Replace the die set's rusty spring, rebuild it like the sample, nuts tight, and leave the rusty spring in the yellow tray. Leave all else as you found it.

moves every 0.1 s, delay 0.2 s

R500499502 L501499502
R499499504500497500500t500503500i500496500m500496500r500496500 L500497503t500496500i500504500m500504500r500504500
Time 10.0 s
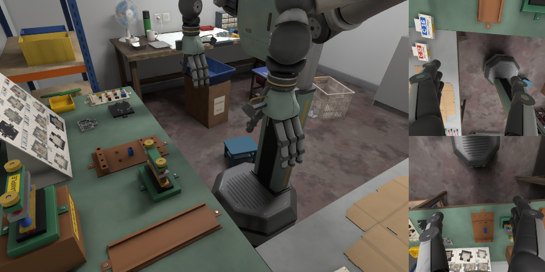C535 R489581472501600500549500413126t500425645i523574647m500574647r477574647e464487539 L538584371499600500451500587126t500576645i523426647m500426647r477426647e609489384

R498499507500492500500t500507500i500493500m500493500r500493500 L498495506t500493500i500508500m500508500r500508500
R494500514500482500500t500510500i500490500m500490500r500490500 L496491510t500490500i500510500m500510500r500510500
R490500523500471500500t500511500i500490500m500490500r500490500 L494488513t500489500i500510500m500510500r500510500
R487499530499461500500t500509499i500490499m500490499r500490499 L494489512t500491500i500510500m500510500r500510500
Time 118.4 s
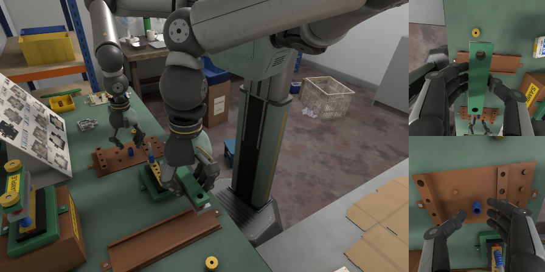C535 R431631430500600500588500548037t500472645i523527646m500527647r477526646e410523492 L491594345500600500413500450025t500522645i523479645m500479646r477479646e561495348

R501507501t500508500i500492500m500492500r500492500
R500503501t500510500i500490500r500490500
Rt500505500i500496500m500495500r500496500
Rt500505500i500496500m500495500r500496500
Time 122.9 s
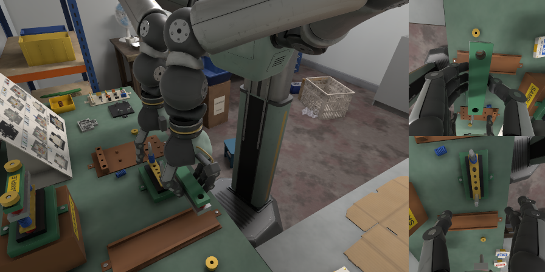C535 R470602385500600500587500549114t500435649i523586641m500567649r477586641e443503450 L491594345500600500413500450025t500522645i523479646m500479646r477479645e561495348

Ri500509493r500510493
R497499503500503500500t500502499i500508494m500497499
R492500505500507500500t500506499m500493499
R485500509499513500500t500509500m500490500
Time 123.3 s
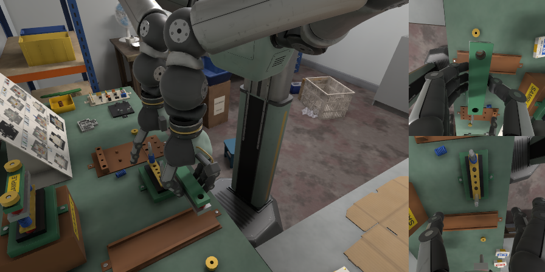C535 R470602385500600500588500548126t500425645i523600631m500574647r477601630e443503450 L491594345500600500413500450025t500522645i523479646m500479646r477479645e561495348

R478501513499519500500t500510500m500490500
R473501514500524500500t500510500m500490500
R471501515500525500500t500508500m500489500
R472500514499525500500t500506500m500489500
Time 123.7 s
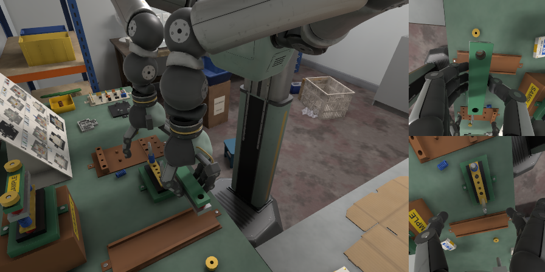C535 R462602389500600500596500526109t500435646i523603629m500562647r477601631e438504454 L491594345500600500413500450025t500522645i523479646m500479646r477479645e561495348

R472501515500525500500t500506499m500489500e486500515
R472501515500525500500t500506499m500489500e490494514
R472500514500525500500t500507499m500489500e489498514
R472501514500525500500t500508500m500488500
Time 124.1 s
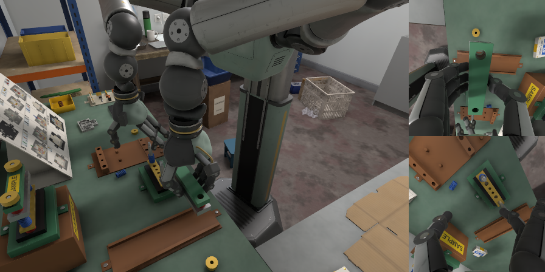C535 R449603394500600500599500488089t500443645i523603629m500549647r477601631e430506461 L491594345500600500413500450025t500522645i523479646m500479646r477479645e561495348

R471504515499525501500t500509500m500488500
R474509514498525501500t500509500m500488500
R478514513497524502500t500509500m500488500
R483518511495520503500t500509500m500488500
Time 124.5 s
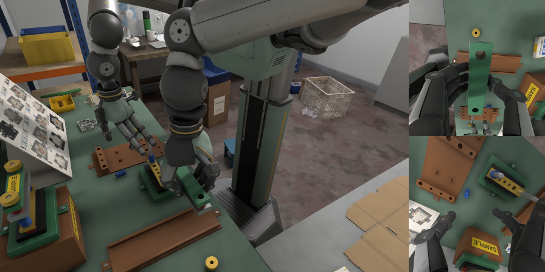C535 R437605400499600499588500452067t500451645i523603629m500536647r477601631e424507468 L491594345500600500413500450025t500522645i523479646m500479646r477479645e561495348

R491520508494514503500t500509500m500495500
R496521505494509503500t500510500m500495500
R499522504495507503500t500511500
R501523503495506503500t500512500
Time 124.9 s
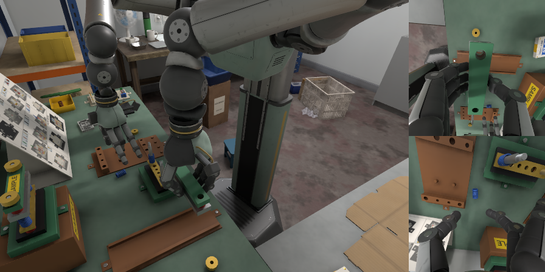C535 R430613403495600493571499430046t500461645i523603629m500525647r477601631e418513475 L491594345500600500413500450025t500522645i523479646m500479646r477479645e561495348

R502522503494505503500t500504499m500494498
R502522503494504503500t500515495i500497502m500476490r500499500
R502522503494504503500t500502500i500499500m500501500r500502498
R501518503495504503500t500503501i500501499
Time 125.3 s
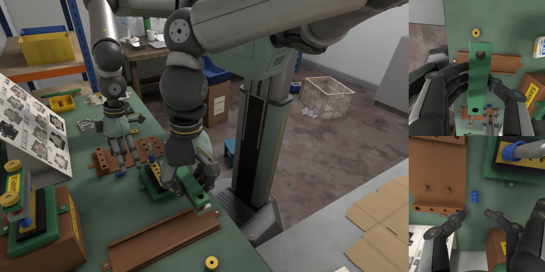C535 R430624404490598486565496424032t500471645i523603629m500520646r477601631e416520477 L491594345500600500413500450025t500522645i523479646m500479646r477479645e561495348

R501512502496503502500t500500502i500502498r500503498
R501507502t500501501r500504496
R501503502499501501500r500503497
Rr500502498
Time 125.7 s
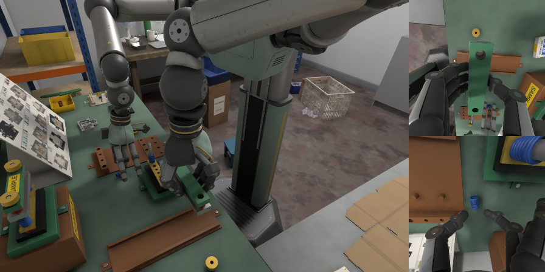C535 R431631404485597481561493421029t500475645i523602629m500521646r477600631e415526478 L491594345500600500413500450025t500522645i523479646m500479646r477479645e561495348

hold
hold
hold
R500505501500499499500
R500511500500497499500
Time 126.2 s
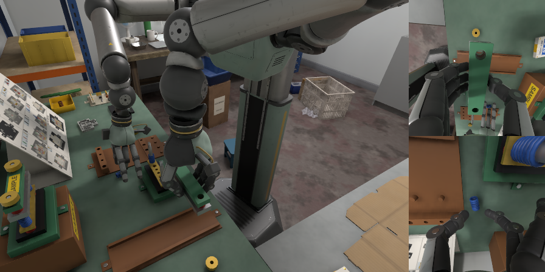C535 R431631404484597480560494421029t500476645i523602629m500522646r477603629e415527478 L491594345500600500413500450025t500522645i523479646m500479646r477479645e561495348

R500515501501497499500
R500516501t500502500m500499500
R500513501500499500500t500505500m500495500
R501509501t500505500
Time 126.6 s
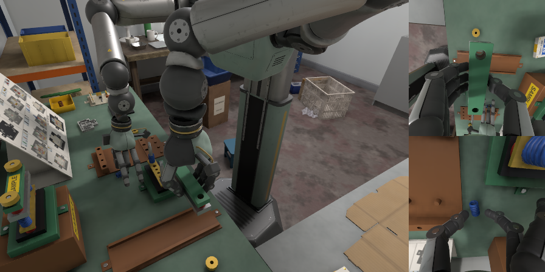C535 R431637404487597481563494422029t500476645i523602629m500522646r477603629e415530478 L491594345500600500413500450025t500522645i523479646m500479646r477479645e561495348

R501504501t500505500m500495500
Rt500501500m500499500
Rt500510497i500498502m500485495r500497502
Rt500521491i500496503m500470485r500494505
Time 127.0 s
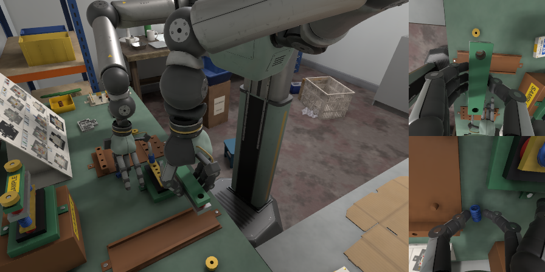C535 R430640404486597481563494423020t500480645i523602629m500518646r477603629e416532477 L491594345500600500413500451025t500522645i523479646m500479646r477479645e561495348

Rt500529485i500494505m500461475r500494505
Rt500523490i500494505m500470483r500494505
Rt500520492i500494505m500473486r500494505
R501495501t500518492i500493505m500474486r500493505
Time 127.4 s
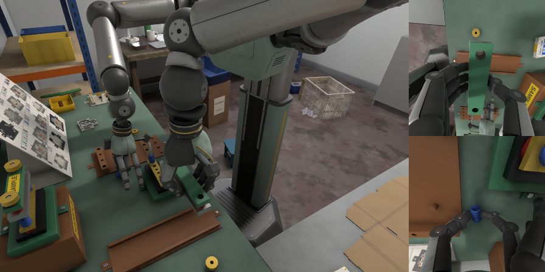C535 R430640404486597481563494423012t500483643i523598632m500513645r477597633e416532477 L491595345500600500413500450025t500522645i523479646m500479646r477479645e561495348

R501489501t500518493i500493504m500475487r500493504
R501483501t500515494i500493504m500478490r500493504
R501479502t500509497i500493504m500487495r500493504
R499473502t500506498i500494504m500491497r500493504e499484503 Lt500464480r500522490
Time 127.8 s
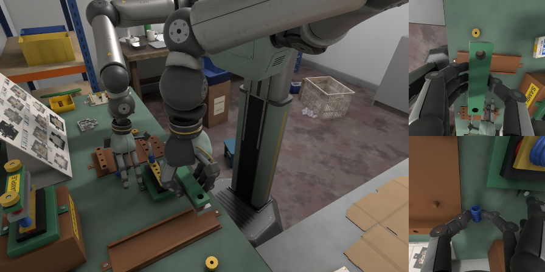C535 R431637403486597481563494423012t500483644i523590638m500513645r477589639e415531477 L491595345500600500413500450025t500522645i523479646m500479646r477479645e561495348

R498466500i500494503m500491497r500493504e500477503
R498460499t500506498i500494503m500492497r500493503
R499458499500501498500i500494503
R502459498499504493500t500505498m500493497
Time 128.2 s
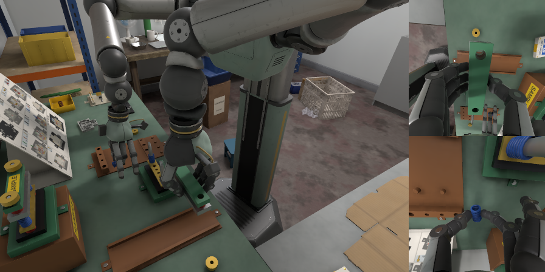C535 R430625403486597481563493423014t500483644i523583642m500514646r477582643e415524479 L491595345500600500413500450025t500522645i523479646m500479646r477479645e561495348

R507462497499506487500t500505499
R513471494500510478500
R519480492501514471500r500501500
R522489491502516467500t500507498m500491497e495518505
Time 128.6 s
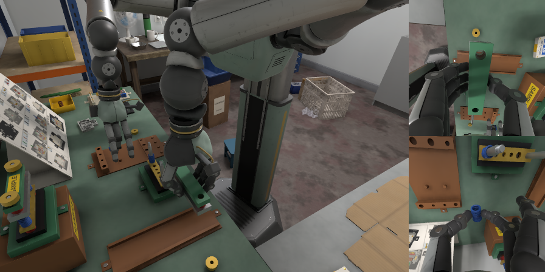C535 R432608401499598480556484419014t500483644i523578645m500514646r477577645e414516484 L491594345500600500413500450025t500522645i523479646m500479646r477479645e561495348

R523493490504516465500t500508497m500489496
R524494490506515465500m500488495r500499500
R525494491508514465500t500509497m500487495
R526494491510513464500m500486495
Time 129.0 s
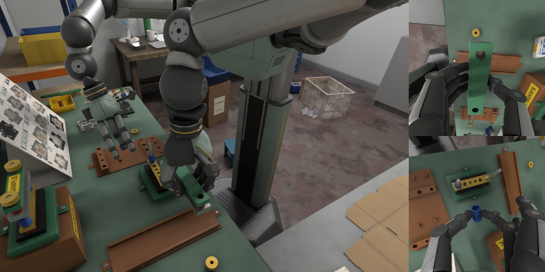C535 R442603396542588480523468408014t500483645i523578645m500514646r477579645e412523486 L491594345500600500413500450025t500522645i523479646m500479646r477479645e561495348

R526494491511512465500t500510497
R526495490513510465500t500509497
R525495491514508467500t500508497m500488495
R523497492513505471500t500506497m500490496
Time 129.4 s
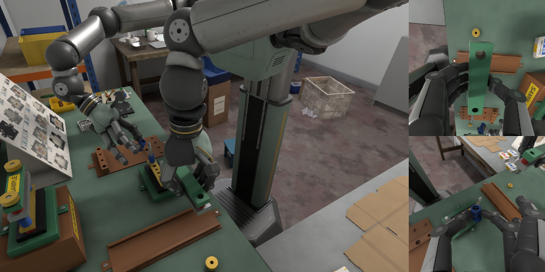C535 R454600391579558480489480403014t500483645i523578645m500514646r477577645e414537482 L491594345500600500413500450025t500522645i523479646m500479646r477479645e561495348

R520500493510503477500t500504499m500493498r500501500
R519505494507502485500t500502499i500504498m500496499r500505498
R516509496503501492500i500508496r500508496
R511509498i500509495r500509496
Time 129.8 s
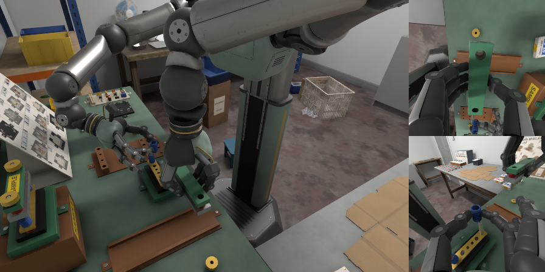C535 R463599387595527481479505402014t500483645i523578645m500515646r477578645e421548471 L491594345500600500413500450025t500522645i523479646m500479646r477479645e561495348

R507507500i500508496r500508496
R505503501
Ri500504498r500503498
R501499502
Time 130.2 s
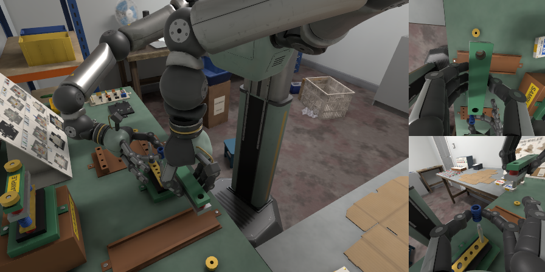C535 R468603385596523481479507402015t500482645i523588640m500515646r477588640e424553468 L491594345500600500413500450025t500522645i523479646m500479646r477479645e561495348

hold
Li500520493r500522491
hold
hold
hold
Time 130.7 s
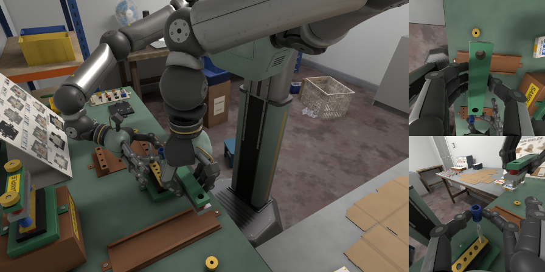C535 R468603385596523481479507402015t500482645i523590639m500515646r477590639e424553468 L491594345500600500413500450025t500522645i523479646m500479646r477479645e561495348

hold
R501498504
hold
R502499503
hold
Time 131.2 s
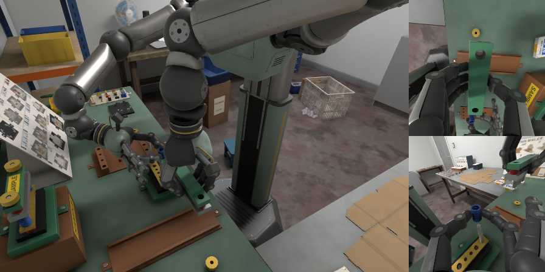C535 R468603385595523481479507402015t500482645i523590639m500515646r477590638e424553468 L491594345500600500413500450025t500522645i523479646m500479646r477479645e561495348

hold
R499501503499500500500
R498504503497500500500
R497505503496500499500
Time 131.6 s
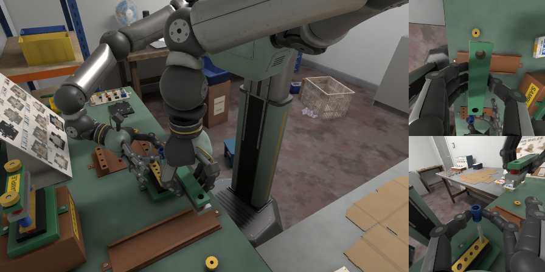C535 R468603385596523481479507402015t500482645i523590639m500515646r477590638e424553468 L491594345500600500413500450025t500522645i523479646m500479646r477479645e561495348

R498504503497500499500
R499502503e500499499
R500500503499500500500
hold
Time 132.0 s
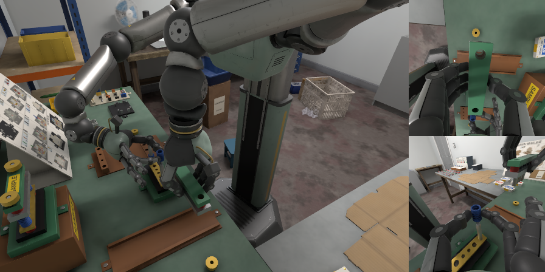C535 R466605385596521480479503402015t500482645i523590639m500515646r477590638e424554468 L491594345500600500413500450025t500522645i523479646m500479646r477479645e561495348

R501499502
hold
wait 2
R500501502500500499500
R500503502500500497500
